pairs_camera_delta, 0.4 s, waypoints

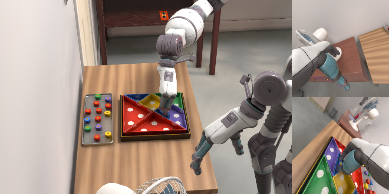R 72 49 1730, -17 81 57, -3 57 -82, 7, tips 22 39 153, 23 78 155, 9 55 83. L 202 170 1231, 1 79 61, 91 -26 31, 119, tips 21 13 152, 30 -130 154, 6 -130 154. Base. Camera 1132, -1 -79 -61

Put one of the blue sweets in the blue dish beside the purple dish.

R: position x=+0 y=+0 z=+0 grip=+3 thumb thumb_x=+0 thumb_y=-2 thumb_z=+0 index index_x=+0 index_y=+3 index_z=+0 middle middle_x=+0 middle_y=+0 middle_z=+0 | L: position x=+0 y=+0 z=+0 thumb thumb_x=+0 thumb_y=+0 thumb_z=+0 | base forward=+0 left=+0 turn_left=+0.0
